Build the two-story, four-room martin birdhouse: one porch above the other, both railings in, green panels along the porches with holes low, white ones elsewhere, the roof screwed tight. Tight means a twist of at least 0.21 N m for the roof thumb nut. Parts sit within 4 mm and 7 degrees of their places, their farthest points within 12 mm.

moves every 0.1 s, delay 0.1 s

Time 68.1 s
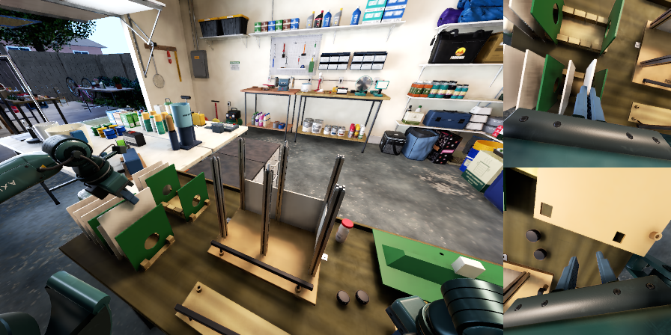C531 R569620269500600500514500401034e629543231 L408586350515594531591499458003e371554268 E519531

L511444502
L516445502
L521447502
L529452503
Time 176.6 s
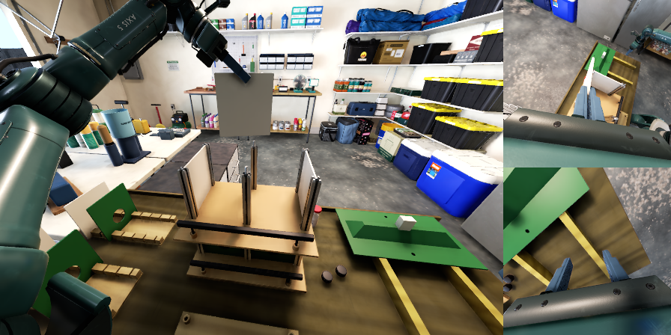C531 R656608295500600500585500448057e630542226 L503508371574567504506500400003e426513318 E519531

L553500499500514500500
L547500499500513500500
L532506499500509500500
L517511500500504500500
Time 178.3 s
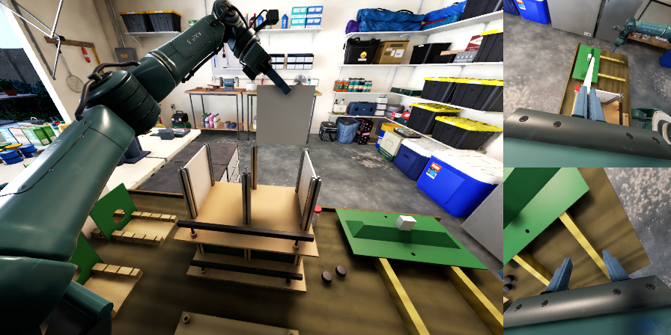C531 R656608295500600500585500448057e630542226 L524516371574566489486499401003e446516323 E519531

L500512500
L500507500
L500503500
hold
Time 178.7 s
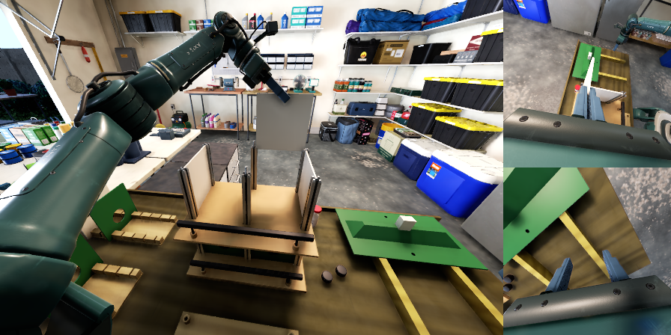C531 R656608295500600500585500448057e630542226 L524520371574566489486499401003e443518323 E519531

hold
L500512500500500500506
L500526500
L499538500e480518504
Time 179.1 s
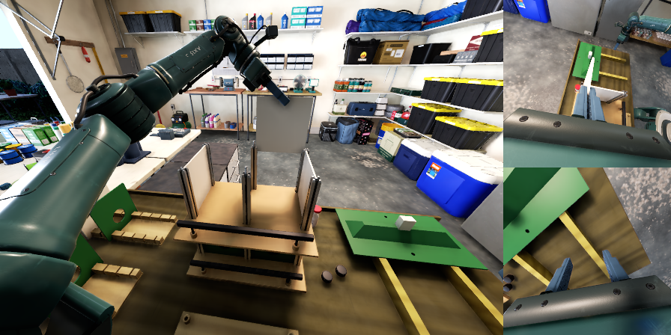C531 R656608295500600500585500448057e630542226 L524525371574566490486500401003e441521324 E519531

L499540500
L499532500501500507500
L500521500502500514500
L500515500502500519500
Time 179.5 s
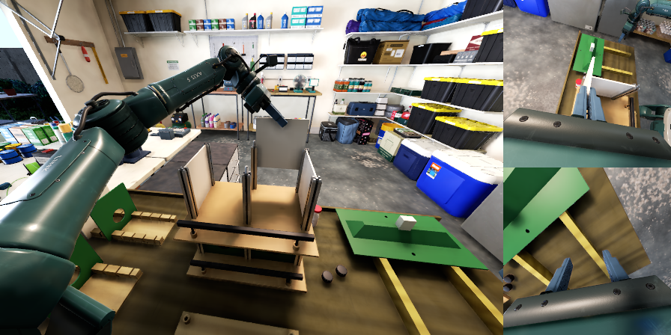C531 R656608295500600500585500448057e630542226 L525538371568572490486500401004e438524325 E519531

L498515500503500521500
L497514500503500521500
L497514501503500521500
L497514501503500521500
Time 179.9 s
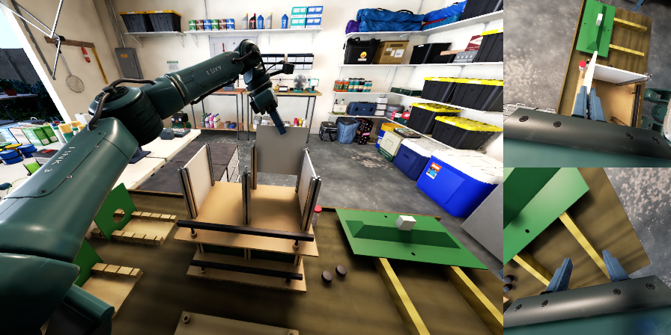C531 R656608295500600500585500448057e630542226 L524544371545589493486500401004e449519324 E519531

L497514500503500522500
L497513500503500521500
L497513500503500521500
L497513501503500520500
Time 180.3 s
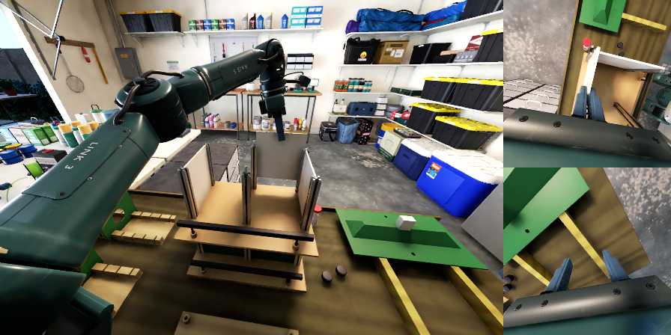C531 R656608295500600500585500448057e630542226 L523550371517598497487500401004e463517321 E519531

L497513500502500518500
L498518500501500511500
L499523500
L499520500
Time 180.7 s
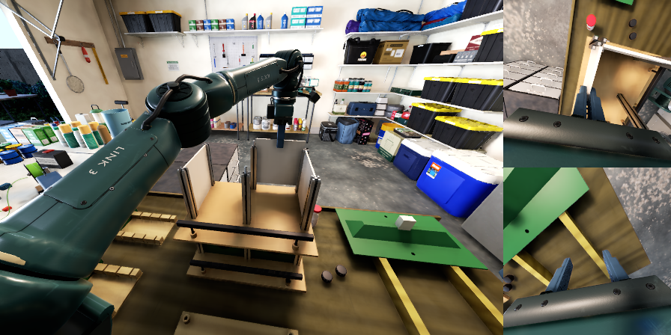C531 R656608295500600500585500448057e630542226 L522557371500600499486499401004e470519320 E519531

L500513500500500499510
L500506500
hold
L500500500
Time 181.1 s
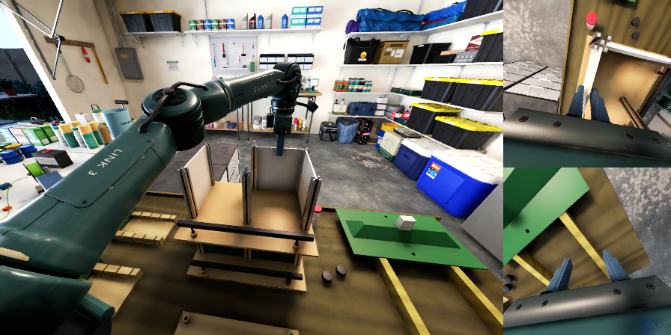C531 R656608295500600500585500448057e630542226 L522561371501600499486500401014e468520321 E519531

hold
hold
hold
L500487500500500500506
L498474499500499500500
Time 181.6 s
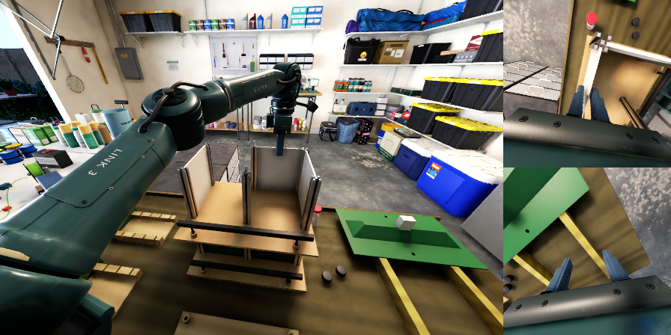C531 R656608295500600500585500448057e630542226 L522559371501600499487500401014e468520320 E519531

L489467495500497499500
L478469492500495498500
L467476491500492497500
L461485488500490496500e442486502
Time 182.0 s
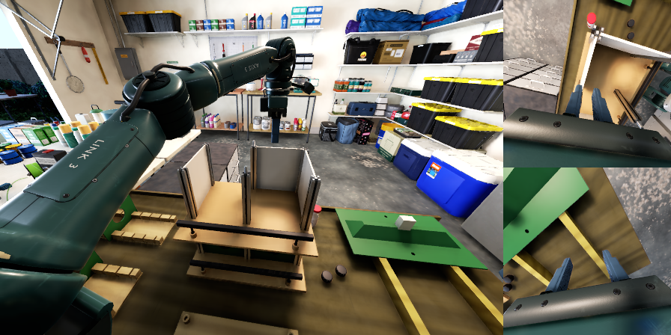C531 R656608295500600500585500448057e630542226 L514547368504600500494500400020e459513320 E519531

L455493485499489495500e433491499
L450498484499488495500
L448502484500487495500
L448504483500487495500
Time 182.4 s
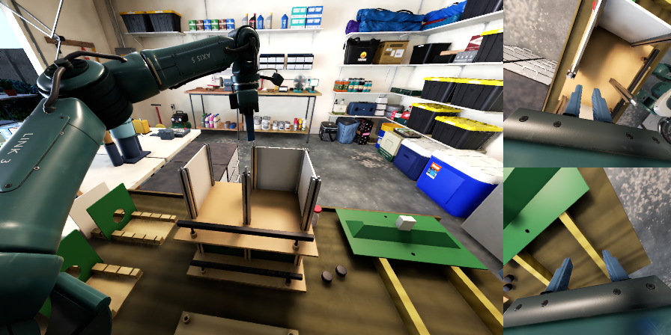C531 R656608295500600500585500448057e630542226 L494545362511599501511500401020e430512319 E519531

L449505483500487495500
L449505484501487496500
L449506484501487496500
L448506484501487496500
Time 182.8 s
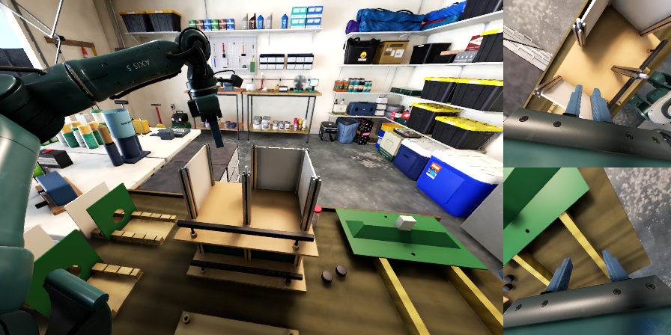C531 R656608295500600500585500448057e630542226 L472547356517598506530500405020e405518310 E519531

L448505484501487495500
L448505485501487495500
L449507485502488496500
L449510485502488497500
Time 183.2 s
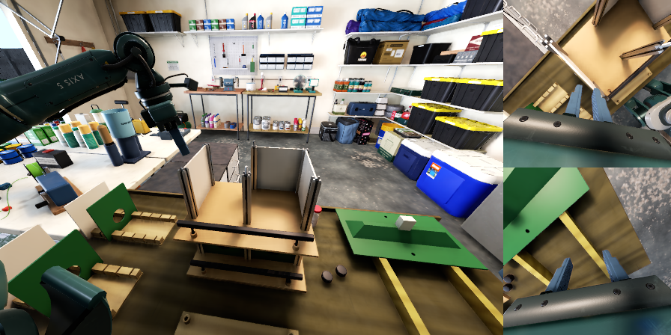C531 R656608295500600500585500448057e630542226 L450550349523597512547500412020e387528297 E519531

L449513485502487496500
L450516485502487496500
L451518486502488497500
L451519486503488497500
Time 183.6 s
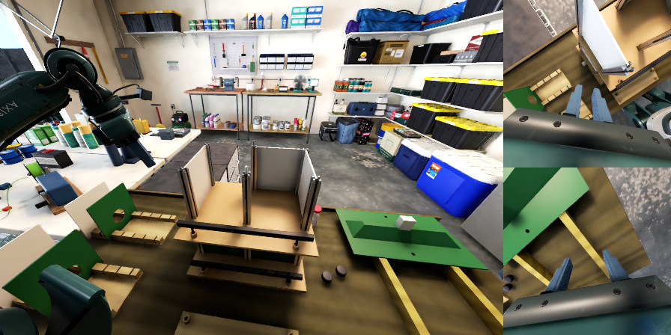C531 R656608295500600500585500448057e630542226 L429556343525595520563499422020e375543282 E519531

L451520486503488497500e488537462
L451520486503488497500e492538463
L451520486503488497500e496536464
L451520486503488497500e498529462
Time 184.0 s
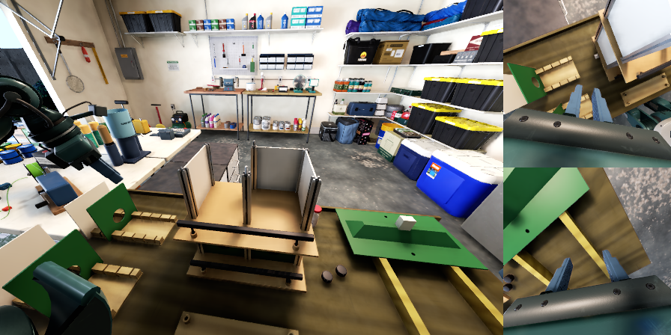C531 R656608295500600500585500448057e630542226 L408565338526592529575499434020e371558266 E519531

L451520486503488498500e499519459
L450520486504488498500e501514459
L450520486504488498500e503513461
L450520486504488498500e506517468
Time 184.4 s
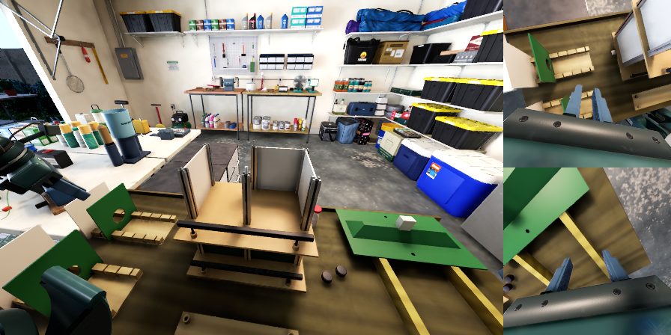C531 R656608295500600500585500448057e630542226 L387573332524589538586499448020e371566249 E519531

L450519486504488498500e507516473
L450519486504488498500e508516476
L450520486504487499500e508514480
L450520486504487499500e508512483
